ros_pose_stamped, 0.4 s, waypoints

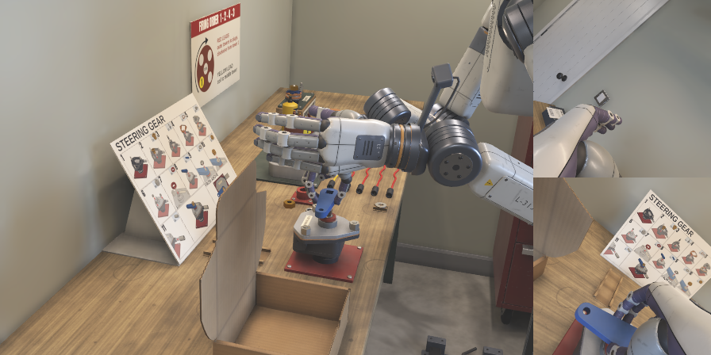R 408 93 169, 0 0 -100, 100 -1 0, 29, tips 15 25 124, 24 68 125, 7 70 125, -10 43 56, -22 42 51. L 400 467 458, 91 -40 3, -40 -91 -9, 96, tips 15 12 123, 21 -106 124, 4 -106 125, -13 -107 122, -28 -104 102. Base. Camera 199 1282 725, 25 -88 -39, -96 -29 2
right_pose: {position: {x: 0.4081, y: 0.0934, z: 0.1691}, orientation: {x: -0.712, y: -0.702, z: -0.001, w: 0.002}}
right_gripper: {position: 0.0289}
right_thumb: {thumb_x: 0.0147, thumb_y: 0.0252, thumb_z: 0.1239}
right_index: {index_x: 0.0239, index_y: 0.0681, index_z: 0.1252}
right_middle: {middle_x: 0.0067, middle_y: 0.0701, middle_z: 0.1246}
right_ring: {ring_x: -0.0098, ring_y: 0.0431, ring_z: 0.0558}
right_little: {little_x: -0.0220, little_y: 0.0415, little_z: 0.0513}
left_pose: {position: {x: 0.3996, y: 0.4668, z: 0.4579}, orientation: {x: 0.675, y: -0.174, z: 0.708, w: 0.116}}
left_gripper: {position: 0.0960}
left_thumb: {thumb_x: 0.0150, thumb_y: 0.0120, thumb_z: 0.1231}
left_index: {index_x: 0.0211, index_y: -0.1056, index_z: 0.1242}
left_middle: {middle_x: 0.0040, middle_y: -0.1062, middle_z: 0.1253}
left_ring: {ring_x: -0.0126, ring_y: -0.1069, ring_z: 0.1215}
left_little: {little_x: -0.0282, little_y: -0.1044, little_z: 0.1022}
base: {forward: 0.0000, left: 0.0000, turn_left: 0.000}

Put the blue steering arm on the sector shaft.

right_pose: {position: {x: 0.4076, y: 0.0928, z: 0.1555}, orientation: {x: -0.718, y: -0.696, z: -0.013, w: 0.012}}
right_gripper: {position: 0.0143}
right_thumb: {thumb_x: 0.0169, thumb_y: 0.0490, thumb_z: 0.1167}
right_index: {index_x: 0.0217, index_y: 0.0558, index_z: 0.1219}
right_middle: {middle_x: 0.0061, middle_y: 0.0586, middle_z: 0.1207}
right_ring: {ring_x: -0.0099, ring_y: 0.0433, ring_z: 0.0556}
right_little: {little_x: -0.0213, little_y: 0.0407, little_z: 0.0520}
left_pose: {position: {x: 0.3996, y: 0.4666, z: 0.4579}, orientation: {x: 0.675, y: -0.174, z: 0.708, w: 0.116}}
